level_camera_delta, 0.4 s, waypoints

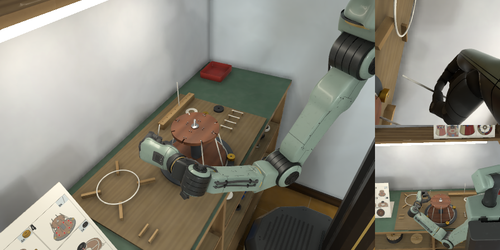R -140 644 704, -4 26 96, -97 -24 3, 0, tips 22 46 129, 25 62 131, 8 54 77, -14 51 67. Base. Camera 779, -3 63 77, 100 5 0

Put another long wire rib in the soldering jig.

R531530506502500501500t500506497i501495497m500499500r500500500 B500500500
